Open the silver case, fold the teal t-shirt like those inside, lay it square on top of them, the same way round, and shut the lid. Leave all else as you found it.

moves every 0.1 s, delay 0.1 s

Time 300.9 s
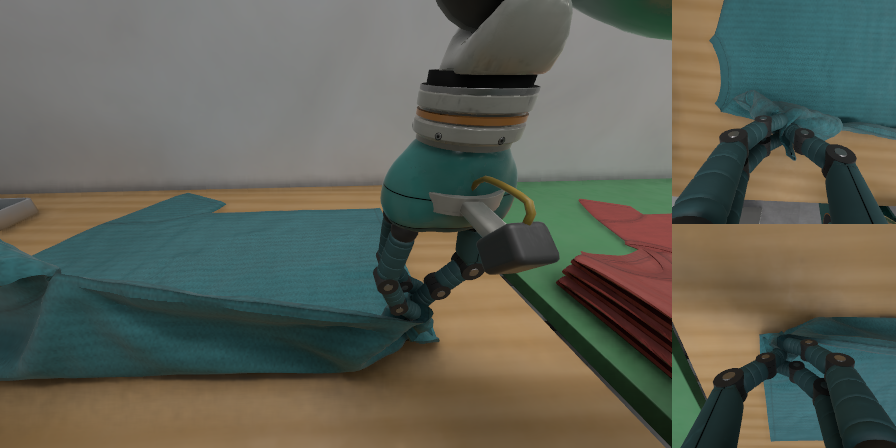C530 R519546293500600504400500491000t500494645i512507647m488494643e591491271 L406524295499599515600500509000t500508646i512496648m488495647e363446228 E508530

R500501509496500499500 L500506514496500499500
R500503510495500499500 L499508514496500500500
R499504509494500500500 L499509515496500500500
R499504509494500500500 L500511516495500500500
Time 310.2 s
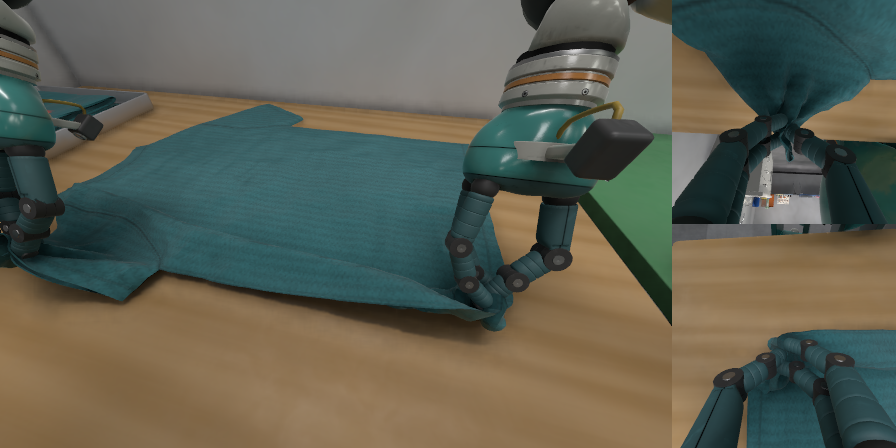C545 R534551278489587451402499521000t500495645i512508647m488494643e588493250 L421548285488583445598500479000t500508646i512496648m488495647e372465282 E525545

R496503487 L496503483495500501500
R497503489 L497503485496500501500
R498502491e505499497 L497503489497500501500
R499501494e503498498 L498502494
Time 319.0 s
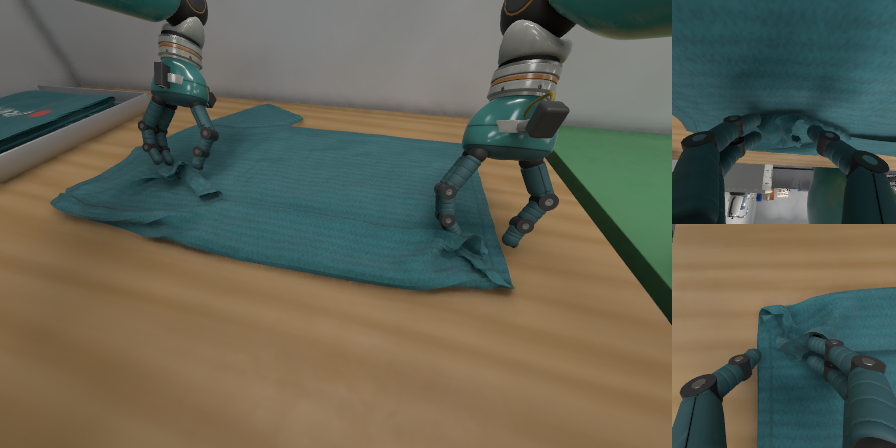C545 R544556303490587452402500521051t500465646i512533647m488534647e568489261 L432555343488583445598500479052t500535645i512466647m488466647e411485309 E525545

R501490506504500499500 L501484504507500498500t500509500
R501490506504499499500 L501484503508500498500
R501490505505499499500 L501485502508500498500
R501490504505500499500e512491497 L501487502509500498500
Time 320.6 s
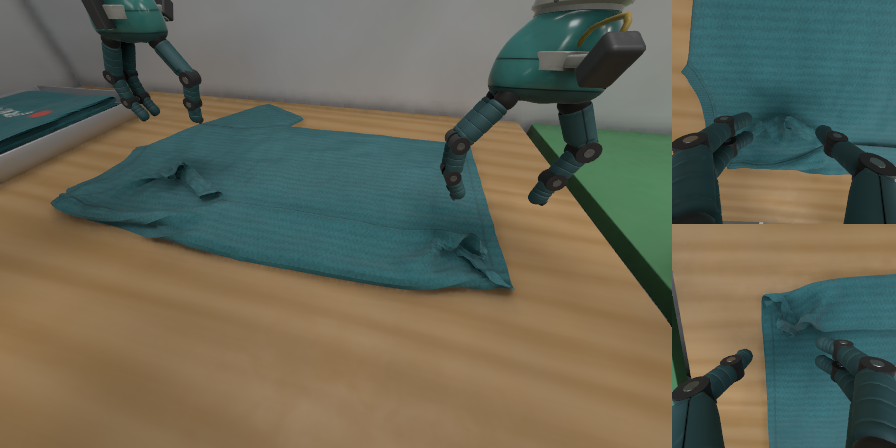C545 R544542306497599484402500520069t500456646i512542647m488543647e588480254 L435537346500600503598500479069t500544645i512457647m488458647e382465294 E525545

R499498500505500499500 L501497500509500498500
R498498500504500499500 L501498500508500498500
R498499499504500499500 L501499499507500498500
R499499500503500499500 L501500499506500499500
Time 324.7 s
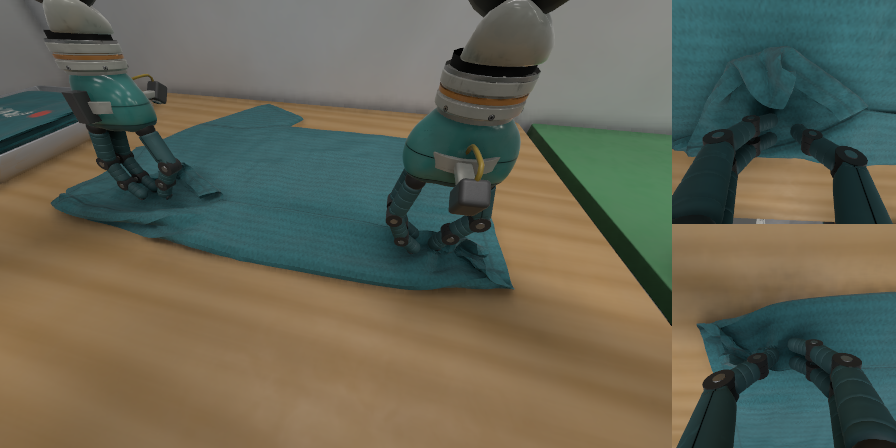C545 R526557298500600500402500520009t500486645i512512646m488513646e585489254 L432557322497599486598500479014t500516645i512485646m488485646e378470290 E525545

R507500500 L502500508
R507500499 L503500509501500500500
R508500499 L503499511
R510501500 L503499512502500500500
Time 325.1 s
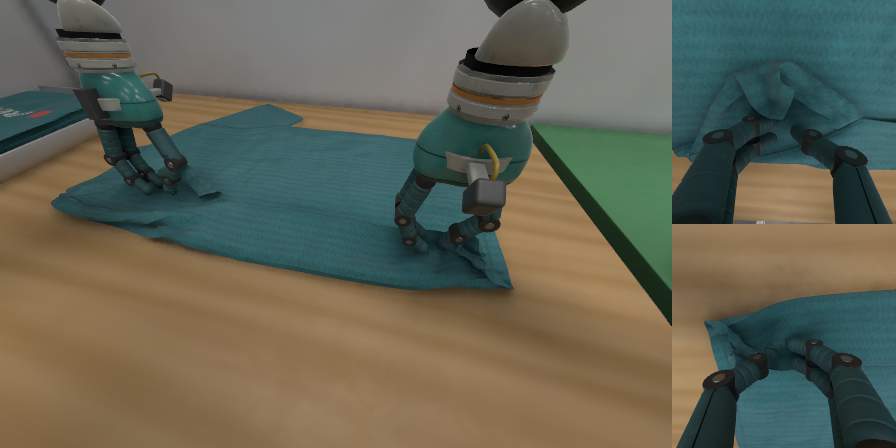C545 R529557298500600500402500520009t500486645i512512646m488513646e587489252 L433557326497599487598500479014t500516645i512485646m488485646e379471291 E525545

R511501500 L503500512
R511500500 L503500512
R511500500 L503500513501500499500
R511500500 L504500514502500499500
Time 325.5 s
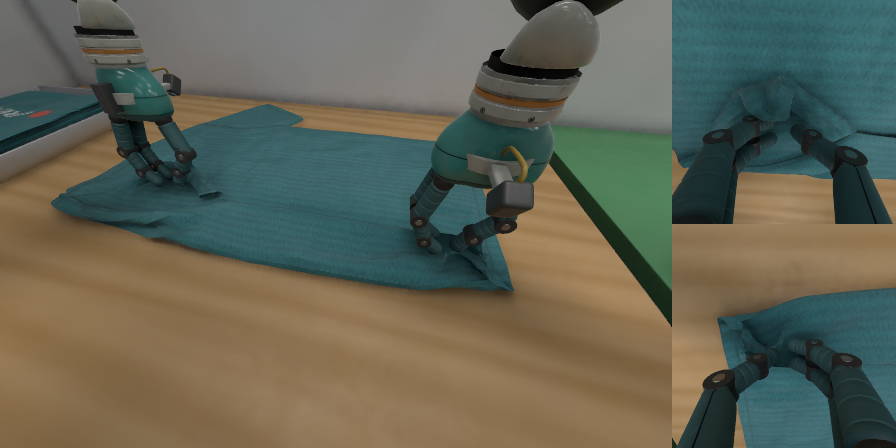C545 R533557298500600500402500520009t500486645i512512646m488513646e590488250 L434557331497599489598500479014t500516645i512485646m488485646e381473293 E525545

R512500500 L504500515502500500500e507500506
R513500500 L504500515502500500500
R513501500 L504500515502500500500
R512501500 L504500514502500500500
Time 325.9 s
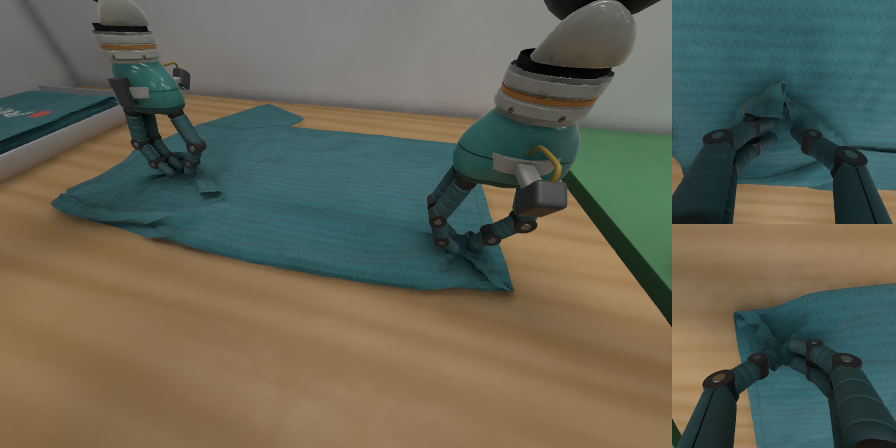C545 R539557298500600500402500520009t500486645i512513646m488513646e593488248 L435557338498600491598500479014t500516645i512485646m488485646e384474296 E525545

R512500500 L504499515
R512500500 L504500515502500499500
R513501501 L505500515
R513500501 L504500515502500500500
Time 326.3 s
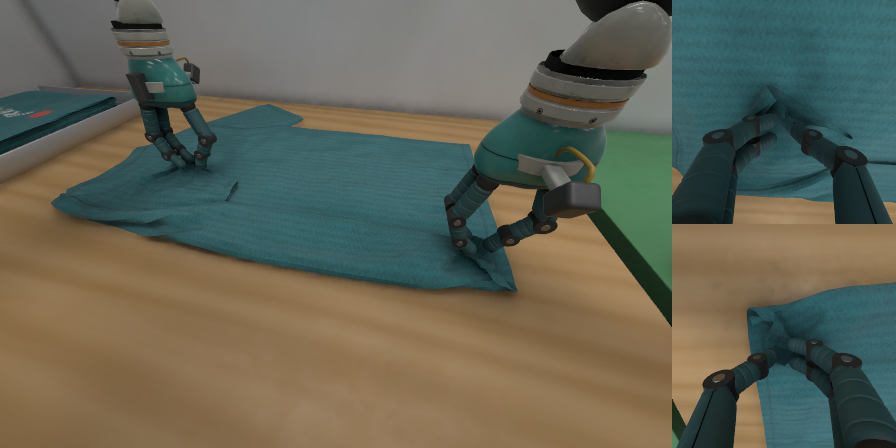C545 R544557298500600500402500520010t500486645i512513646m488514646e596487246 L437557344499600494598500479014t500516645i512485646m488485646e387475298 E525545

R512500501 L504500514502500500500
R512500501 L504500514502500500500
R512500501 L504500514
R511500501 L504501513501500500500
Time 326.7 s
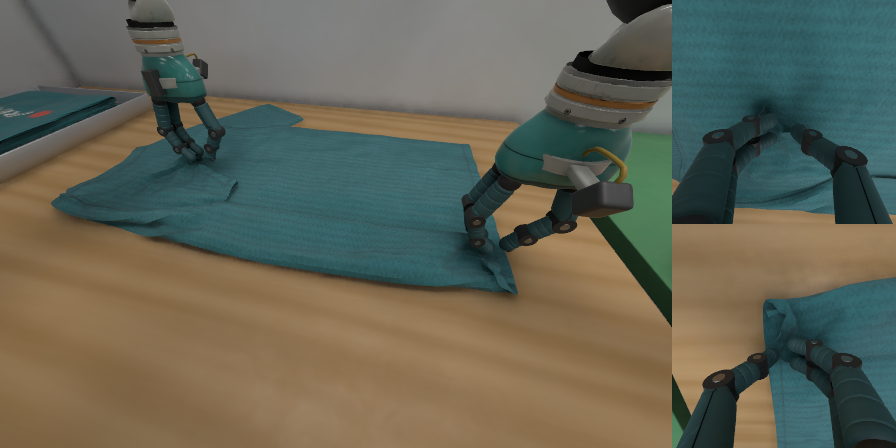C545 R549557299500600500402500520010t500486645i512513646m488514646e599487244 L439557351499600496598500479014t500516645i512485646m488485646e391477300 E525545

R510501501 L504501512502500500500
R509501501 L504500511
R508500501 L503500510502500499500
R508500501 L503500509
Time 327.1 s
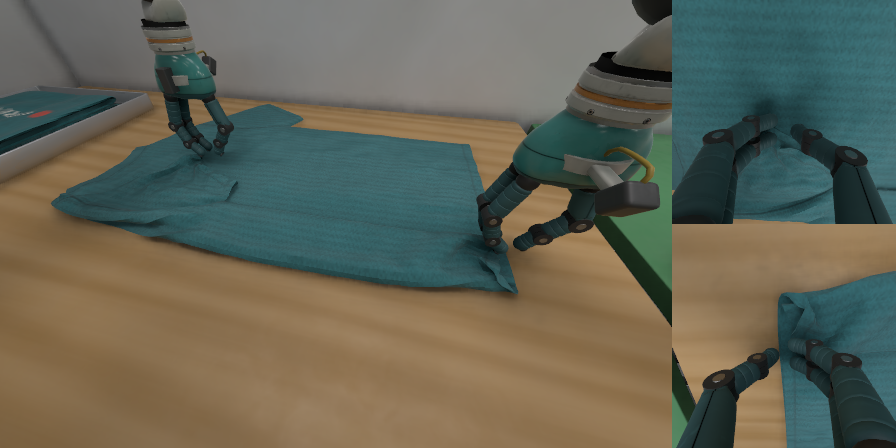C545 R553557300500600500402500520010t500486645i512513646m488513646e600487243 L441557356499600498598500479014t500516645i512485646m488485646e394478302 E525545

R507500501 L503501508
R506500501 L502500508501500500500
R504500501 L501500505
hold
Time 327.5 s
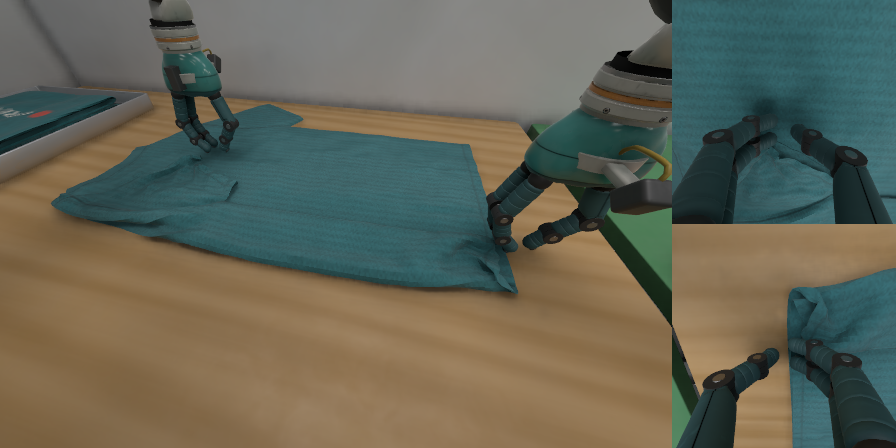C545 R556557300500600500402500520010t500486645i512513646m488513646e601486242 L442557359500600500598500479014t500516645i512485646m488485646e396479303 E525545

hold
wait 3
L500502500
hold
hold
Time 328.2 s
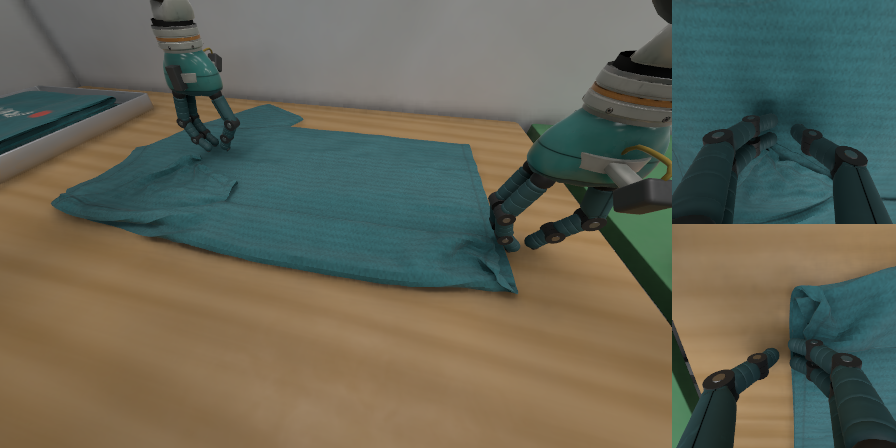C545 R556557300500600500402500520010t500486645i512513646m488513646e601486242 L442557359500600500598500479014t500516645i512485646m488485646e396479303 E525545

hold
R501493506502501501500t500495500i500505500m500504500 L501493504502500500500t500505500i500495500m500495500
R502486513504501501500t500487500i500513500m500513500 L501485510504500500500t500512500i500488500m500488500
R503481518505500500500m500512500 L502479514506500500500
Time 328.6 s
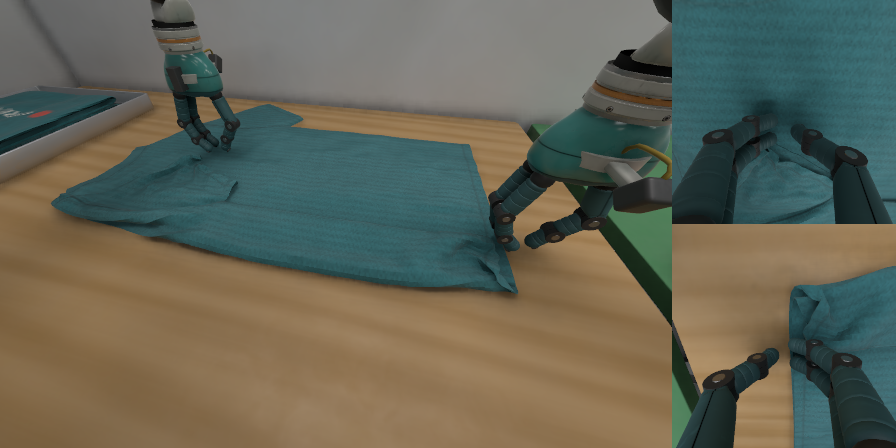C545 R556555302499600502402499521014t500484645i512515646m488515646e601485242 L442555361500600502598501479018t500518645i512483646m488483646e396478303 E525545

R503480520505500500500i500509500 L502478516507500500500
R503478523506500500500 L502477519508500500500
R504478526507500501500 L503476522509500500500
R504478529508500501500e496487507 L503477524510501500500
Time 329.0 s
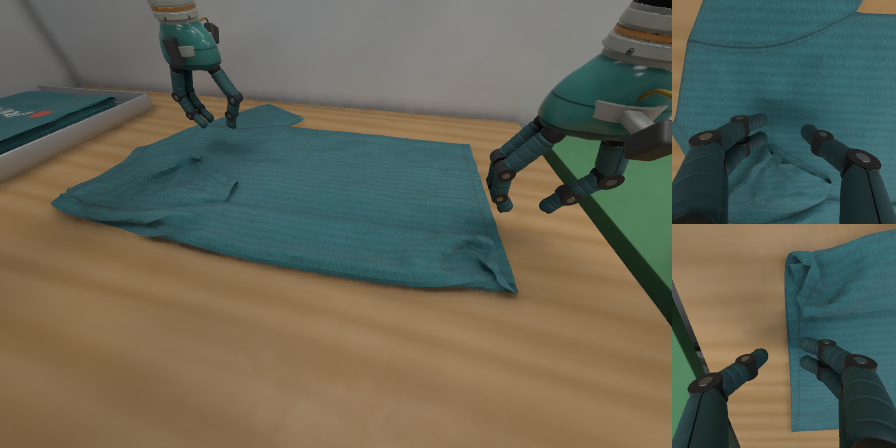C545 R558546311499599510402497521035t500473645i512525647m488526646e600481244 L443546368500599513598503479037t500528645i512473646m488473646e396474304 E525545

R504479530508500500500 L504478526510501500500
R503479532508500500500 L504480529510500501500
R502481534509501500500 L505481530510500501500
R503482535509501500500 L504482532510501500500
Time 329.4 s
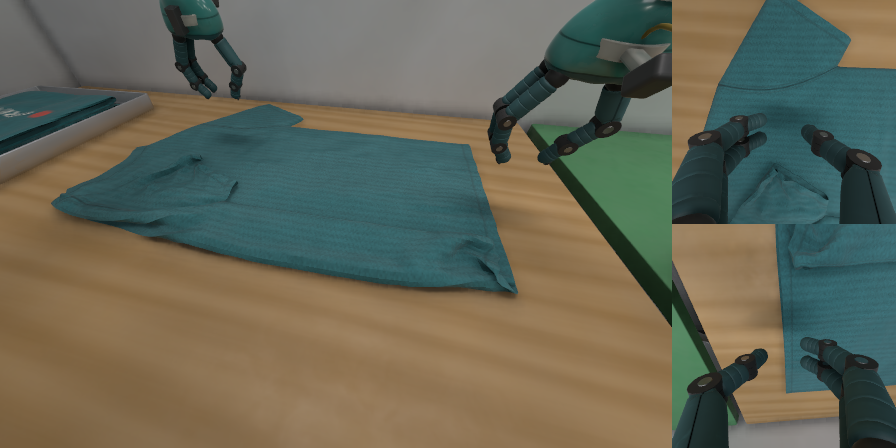C545 R559537325498598522402493521035t500473645i512526647m488526646e597477248 L444537380499596527598507480038t500528645i512473646m488473646e400472306 E525545

R503482535509501500500 L505482533510501500500
R502483536509500499500 L505484533510501500500
R502485536509500499500 L505486533510501500500
R501487535509501500500 L504488533509501500500
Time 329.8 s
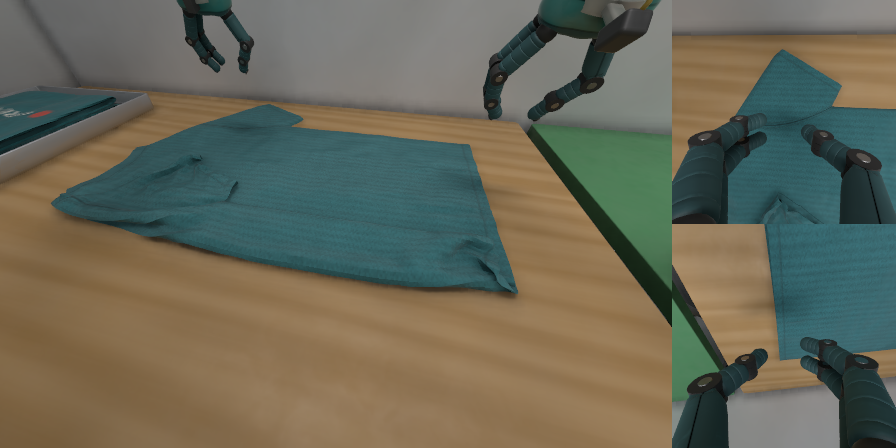C545 R560529343499593536403491520035t500473645i512526647m488526646e590475253 L446528397500591542597510479038t500528645i512473646m488473646e406472309 E525545

R501489533508501500500 L505490531509501500500
R501490532507500500500 L505491530508501500500
R501492529507500499500 L504493528508501500500
R500494525506501499500 L504495525507500500500
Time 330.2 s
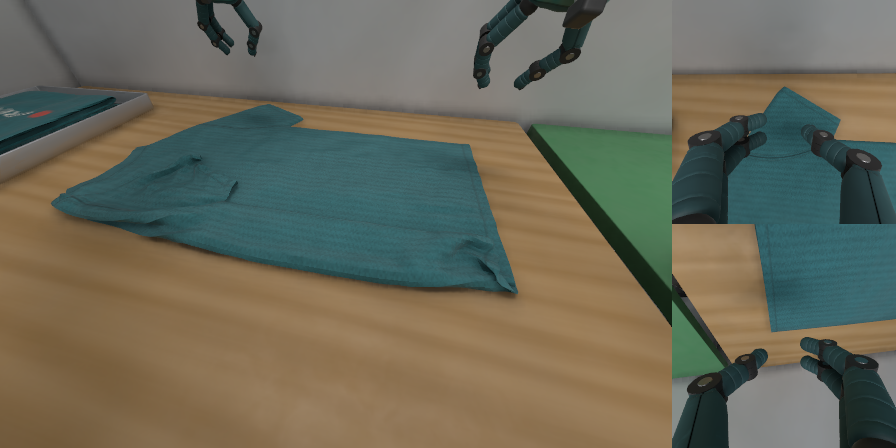C545 R560525355498590544403488520035t500473645i512526647m488526646e582474259 L448525409500586551597512479038t500528645i512473646m488473646e415472312 E525545

R500495521505501500500 L503497520505500501500
R500498513 L502498512503500501500
L501500504502500500500
hold
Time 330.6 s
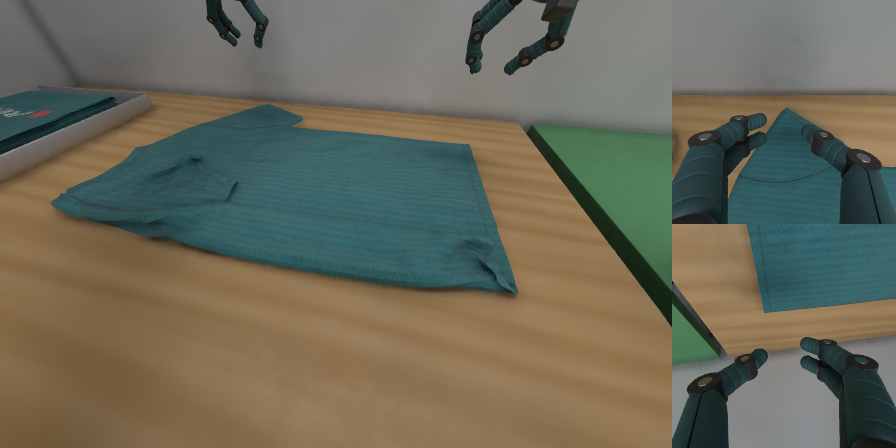C545 R560524363499587549403487520035t500473645i512526647m488526646e576473261 L449523416500582557597514480038t500528645i512473646m488473646e421473314 E525545

hold
R500502500 L500502500
R500519500498500501500e503515503 L500520500498500501500e502509504
R500535499497500501500e511534506 L500535500496500502500e496518509
